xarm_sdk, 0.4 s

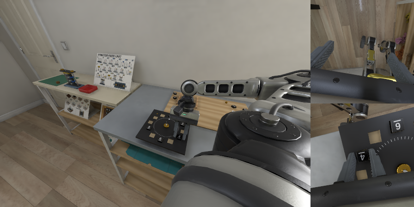R 213 -359 57, -12 32 -94, 94 33 0, 28. L 360 280 317, 0 0 -100, 0 -100 0, 110. Base. Head -49 34. Camera 98 -66 428, 54 -62 -57, -75 -66 0
right.set_servo_cartesian([212.7, -359.3, 56.9, -179.7, -20.1, 109.1])
right.set_gripper_position(215)
left.set_servo_cartesian([359.7, 279.6, 317.2, -180.0, 0.0, 0.0])
left.set_gripper_position(850)
base.move(0.0, 0.0, 0.0)
head.move(-48.8, 34.4)

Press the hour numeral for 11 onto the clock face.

right.set_servo_cartesian([216.6, -368.2, 78.9, -181.7, -18.6, 114.5])
left.set_servo_cartesian([359.7, 279.3, 317.0, -180.0, 0.0, 0.1])
